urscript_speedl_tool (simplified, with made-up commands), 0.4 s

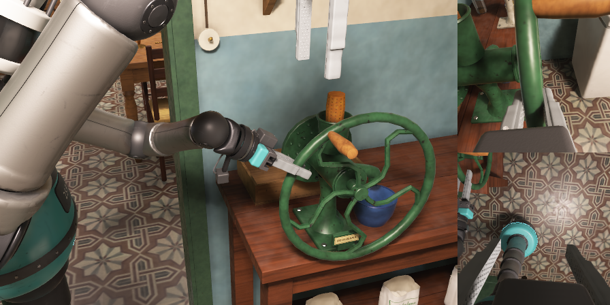R 108 159 559, 0 100 0, 25 0 -97, 80. L 136 462 797, 80 55 25, 28 3 -96, 20. Camera 743, -2 46 89, 100 3 0

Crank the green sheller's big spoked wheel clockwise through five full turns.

right: speedl(in_tool([0.000, 0.000, 0.000, 0.00, 0.00, 0.00]), a=5)
right: rq_move(0)
left: speedl(in_tool([0.215, 0.003, 0.064, -0.04, -0.24, 0.03]), a=5)
left: rq_move(255)
